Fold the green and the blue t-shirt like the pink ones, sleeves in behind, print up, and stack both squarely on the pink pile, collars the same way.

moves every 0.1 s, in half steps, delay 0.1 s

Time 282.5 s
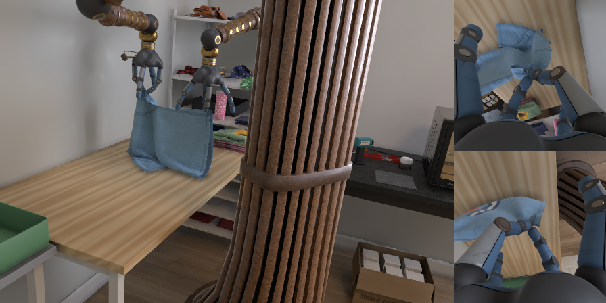C519 R483596660500600500516500401000t500488678i615500677m501506674r384500677e553486725 L416588685501600499401501510000t500511677i616500677m500493674r372500672e392501585

R508526516e508504502 L508526518
R508514512 L506514510
R504504504
hold
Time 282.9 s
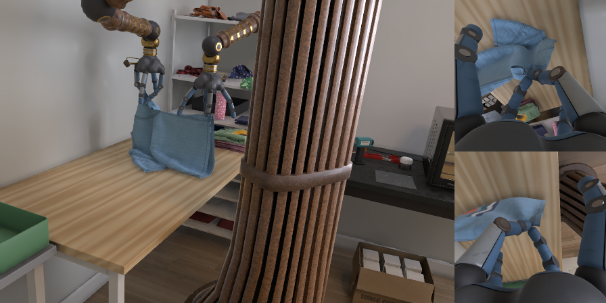C519 R484602664500600500516500401000t500488678i615500677m501506674r384500677e556488725 L417594689500600499401500510000t500511677i616500677m500493674r372500672e394502589

hold
hold
hold
hold
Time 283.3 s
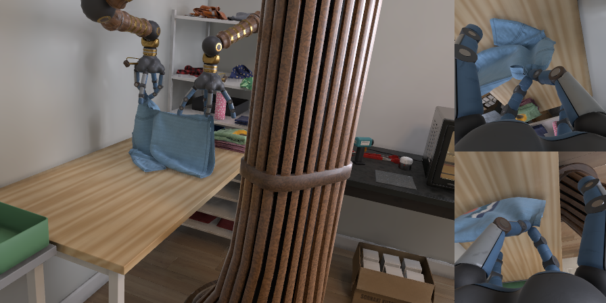C519 R484602664500600500516500401000t500488678i615500677m501506674r384500677e555488725 L417594689500600500401500510000t500511677i616500677m500493674r372500672e394502589

L504498500
hold
hold
hold
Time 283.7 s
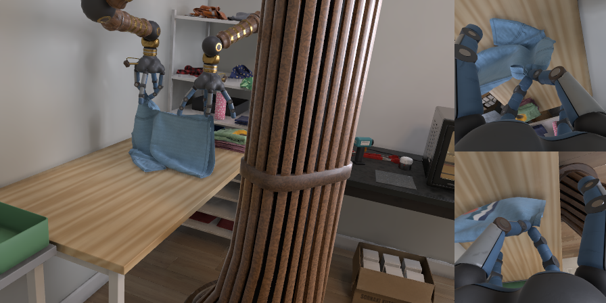C519 R484602664500600500516500401000t500488678i615500677m501506674r384500677e555488725 L417594689500600500401500510000t500511677i616500677m500493674r372500672e394502589

hold
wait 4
R506506510 L506502508500498500500
R508514520 L510506520
R510518528 L512510528500498500500
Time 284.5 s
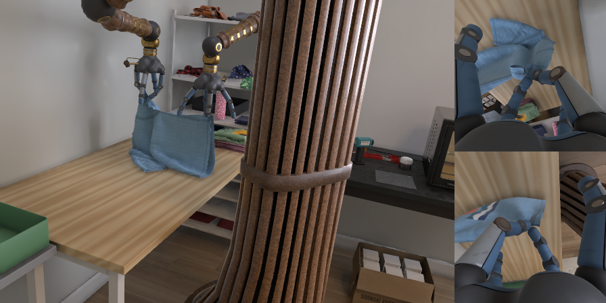C519 R484602664500600500516500401000t500488678i615500677m501506674r384500677e556488726 L418594690500600500400500509000t500511677i616500677m500493674r372500672e394503590

R512522532 L512510530502496502500
R512524534 L514510532502496502500
R512526534 L514512532500496500500
R512528536 L514514532500496500500
